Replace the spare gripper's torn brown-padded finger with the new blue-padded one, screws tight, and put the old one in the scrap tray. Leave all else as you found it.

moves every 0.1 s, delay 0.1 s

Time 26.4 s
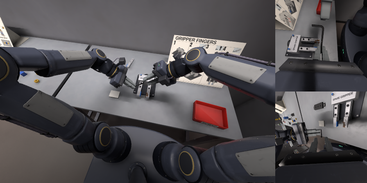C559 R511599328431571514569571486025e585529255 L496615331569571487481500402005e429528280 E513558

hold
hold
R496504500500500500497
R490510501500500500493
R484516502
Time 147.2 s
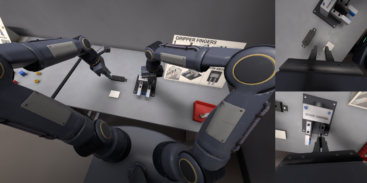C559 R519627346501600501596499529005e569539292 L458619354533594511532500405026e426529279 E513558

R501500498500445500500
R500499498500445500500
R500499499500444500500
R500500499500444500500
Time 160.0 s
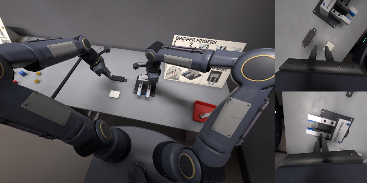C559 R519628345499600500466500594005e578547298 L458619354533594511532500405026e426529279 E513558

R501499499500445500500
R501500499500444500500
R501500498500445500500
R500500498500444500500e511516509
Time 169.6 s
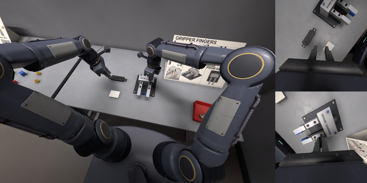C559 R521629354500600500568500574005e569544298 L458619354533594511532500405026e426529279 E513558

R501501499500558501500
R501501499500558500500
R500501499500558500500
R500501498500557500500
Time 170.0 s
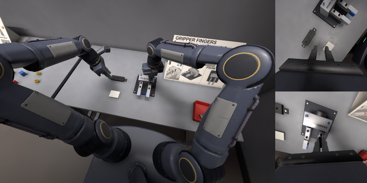C559 R521629354500600499599500510005e566542296 L458619354533594511532500405026e426529279 E513558

R500501498501558500500
R500501498501558500500
R500501499500556500500
R501501499500557501500
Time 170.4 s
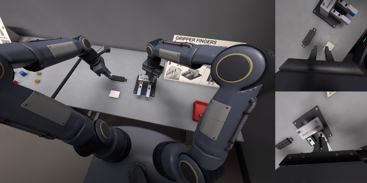C559 R521629353500600500575500434005e560538293 L458619354533594511532500405026e426529279 E513558

R501501499500558500500e488497496
R500501498500558500500
R500501499500557500500
R500500498501554500500
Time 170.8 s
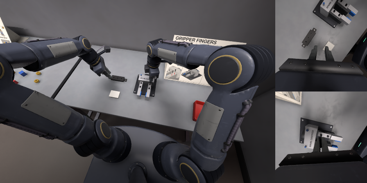C559 R521629353500600500492500400005e553536290 L458619354533594511532500405026e426529279 E513558

R500497499501534500500
R501493499500510500500
R501493499500480500500
R501496499500457501500
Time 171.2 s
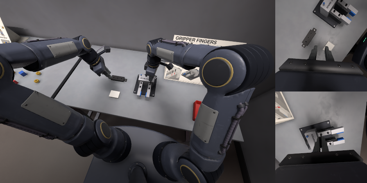C559 R521627353500600500467500406005e550536288 L458619354533594511532500405026e426529279 E513558

R500499499500446500500
R501499499500444500500
R501499499500445500500
R501499499500445500500
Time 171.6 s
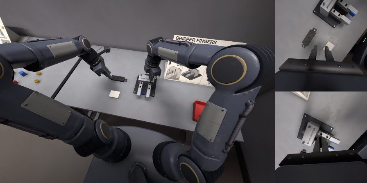C559 R521627353500600500542500409005e556537290 L458619354533594511532500405026e426529279 E513558

R500500499500444500500
R500500499500444500500
R501500499500445500500e516508508
R501499499500445500500
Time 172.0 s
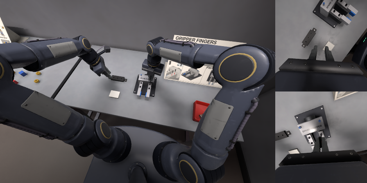C559 R521627353500600500595500469005e561539293 L458619354533594511532500405026e426529279 E513558

R501499498500445500500
R500499499500445500500
R500500499500444500500
R500500499500445500500
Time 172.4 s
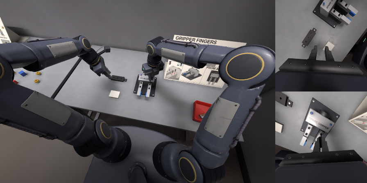C559 R521627353500600500588500547005e567542295 L458619354533594511532500405026e426529278 E513558

R500499498500443500500
R501499498500444500500
R501499499500444500500
R500500499500445500500e513512509
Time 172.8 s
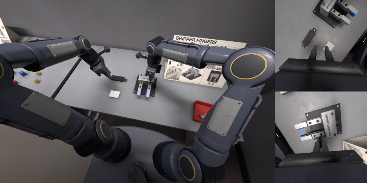C559 R521627353500600500517500599005e573546299 L458619354533594511532500405026e426529278 E513558

R500500498500443500500
R501500498500443500500
R501499499500445500500
R500499499500444500500
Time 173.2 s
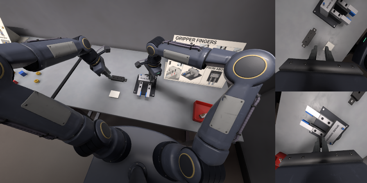C559 R521627353500600500448501585005e576549301 L458619354533594511532500405026e426529278 E513558

R500499499500444500500
R501500499500445500500
R501499499500444501500
R501500499500448501500e510514507
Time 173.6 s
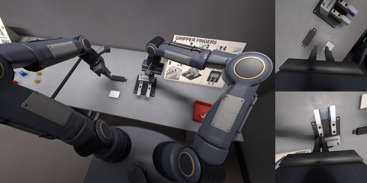C559 R521627353500600500400500510005e581555305 L458619354533594511532500405026e426529278 E513558

R501504498500464500500
R500507498500482500500
R500505499500494500500
hold
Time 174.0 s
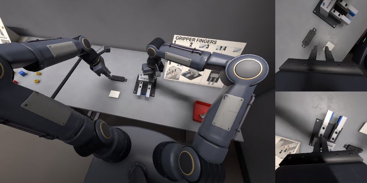C559 R521629353500600500403500475005e583558306 L458619354533594511532500405026e426529278 E513558

hold
R501501499500523500500
R500501499500546500500
R500501499500558500500
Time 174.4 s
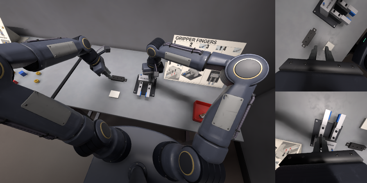C559 R521629353500600500400500505005e581556305 L458619354533594511532500405026e426529279 E513558

R500501499500558500500e492490495
R500501499500558500500
R500501499500557500500
R500501499500558500500
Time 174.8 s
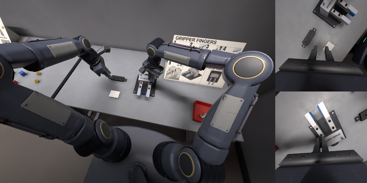C559 R521629353500600500437500578005e578551303 L458619354533594511532500405026e426529279 E513558

R500501499500557500500
R500501499500557500500
R500501499500557500500e490492496
R500501499500557500500
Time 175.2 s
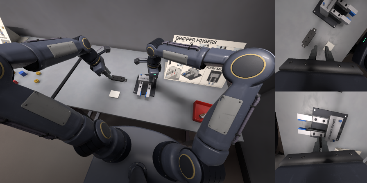C559 R521629353500600500513500599005e573547300 L458619354533594511532500405026e426529279 E513558

R500501499500558500500
R500501499500558500500
R501501499500558500500
R501501499500559501500
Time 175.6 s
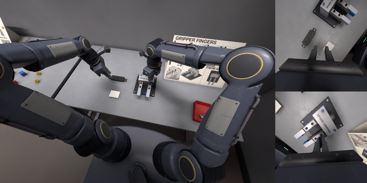C559 R521629354500600500575500566005e569544298 L458620354533594511532500405026e426529279 E513558

R501501499500557500500
R500501499500557500500
R500501499500557500500
R501501499500558500500e489495495
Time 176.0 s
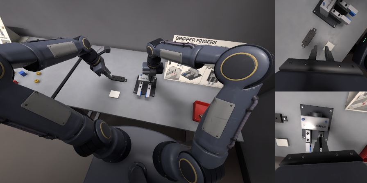C559 R521629354500600500598500479005e562540294 L458620354533594511532500405026e426529279 E513558

R501501498500557500500
R501501498500558500500
R500501498500558500500
R500501498500559500500
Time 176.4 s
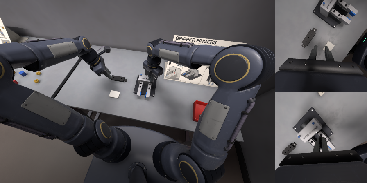C559 R521629353500600500560500420005e559538292 L458620354533594511532500405026e426529279 E513558

R500501498500557500500
R500501499500557500500
R500500499500554500500
R501497499500535500500
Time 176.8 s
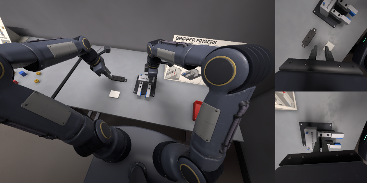C559 R521629353500600500483500401005e552536290 L458620354533594511532500405026e426529279 E513558

R501493499501511500500
R501493499501481500500
R500496499500457500500
R501499499500447500500e518505508
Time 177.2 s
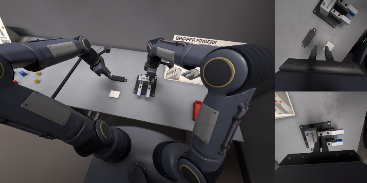C559 R521627353500600500493500400005e552536289 L458619354533594511532500405026e426529279 E513558

R501499499500444501500
R501499499500444501500
R500499499500444500500
R500500499500445500500
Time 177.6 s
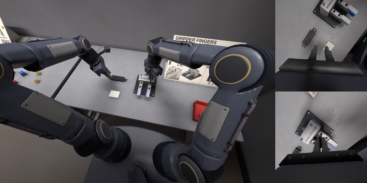C559 R521627353500600500568500427005e559538292 L458619354533594511532500405026e426529279 E513558

R500500499500445500500
R501500499500445500500
R501499499500445500500
R501499498500444500500
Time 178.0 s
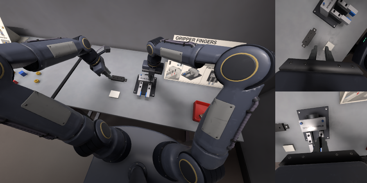C559 R521627353500600500599500489005e563539294 L458619354533594511532500405026e426529279 E513558

R500499499500445500500
R500500499500445500500
R500500499500445500500e514510508
R501500498500445500500
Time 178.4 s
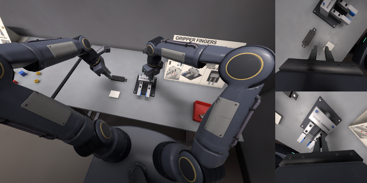C559 R521627353500600499576500564005e568542296 L458619354533594511532500405026e426529279 E513558

R501499498500444500500
R500499499500444500500
R500499499500445500500
R500500498500444501500
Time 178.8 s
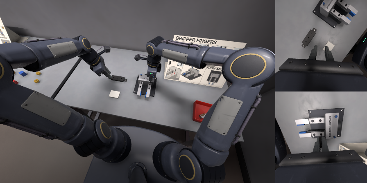C559 R521627353501600499495501600005e574547300 L458619354533594511532500405026e426529278 E513558

R501499498500445501500
R501499499500444500500
R501500499501444500500e511513509
R501500499500445500500
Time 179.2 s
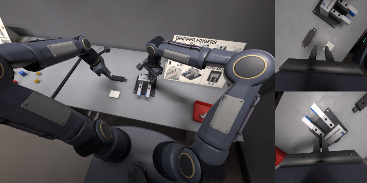C559 R521627353500600500424500565005e578552303 L458619354533594511532500405026e426529278 E513558

R501499499500445500500
R500499499500445500500
R500500498500447500500
R501504498500464500500
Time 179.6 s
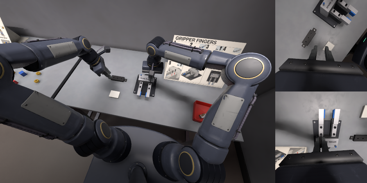C559 R521627353501600500400501491005e582556305 L458620354533594511532500405026e426529279 E513558

R501507499500482501500
R500505499
R501502499500499500500
hold
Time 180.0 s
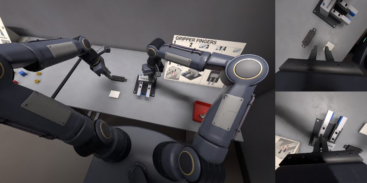C559 R521629353500600500403500475005e583558306 L458619354533594511532500405026e426529279 E513558

hold
R500501499500523500500
R500501499500546500500e494493497
R500501499500556500500
R500501499500557500500
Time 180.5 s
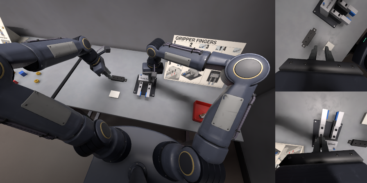C559 R521629353500600500401500515005e581555305 L458620354533594511532500405026e426529279 E513558

R500501499500559500500
R500501499500557500500
R500501499500558500500
R500501499500557500500e491492495
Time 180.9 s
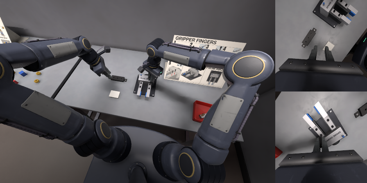C559 R521629353500600500444500583005e576550302 L458620354533594511532500405026e426529279 E513558

R500501499500558500500
R500501499500556500500
R500501499500557500500
R500501499500557500500
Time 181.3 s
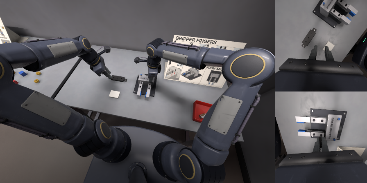C559 R521629353500600500514500599005e573547300 L458619354533594511532500405026e426529279 E513558

R501501499500558500500
R501501499500557500500
R501501499500557500500
R500501499500558500500e490494495
